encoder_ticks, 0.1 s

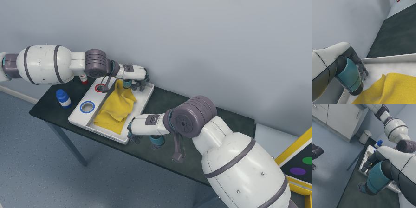R joints 118 60 -70 125 111 -70 -30, 555 -120 133, 1 0 -100, -6 100 0, 37, tips 21 29 153, 30 87 154, 6 87 154. L joints 117 46 -86 104 67 -39 17, 820 42 24, 20 -15 -97, -65 72 -25, 0, tips 30 -54 100, 27 -56 152, 8 -55 93. Torso joints 274. Base. Camera 314 -240 777, 51 20 -84, 43 -90 4
3391,2728,1253,3471,3316,1247,1709,37,21,29,153,30,87,154,6,87,154,3376,2569,1072,3234,2808,1600,2245,0,30,-54,100,27,-56,152,8,-55,93,274,0,0,2048

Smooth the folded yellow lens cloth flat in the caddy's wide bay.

3391,2728,1253,3470,3317,1247,1707,37,21,30,153,30,87,154,6,87,154,3372,2555,1072,3227,2795,1597,2257,0,30,-54,100,26,-61,154,9,-54,93,274,0,0,2048
